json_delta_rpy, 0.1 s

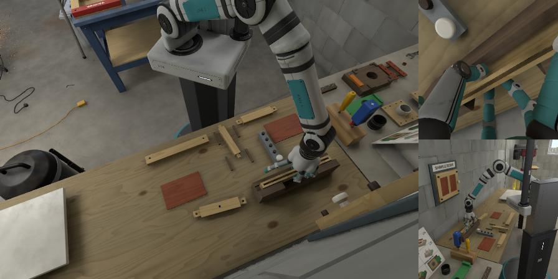R 272 550 84, 2 1 -100, 73 68 2, 27, tips 0 -13 147, 111 -37 129, 14 21 147, -14 22 148, -111 -36 130. Base. Camera 683 422 906, -44 -26 -86, -40 91 -7

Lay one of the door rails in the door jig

{"arm": {"grip": 0.24, "thumb": {"thumb_x": 0.0, "thumb_y": -1.0, "thumb_z": -0.1}}}
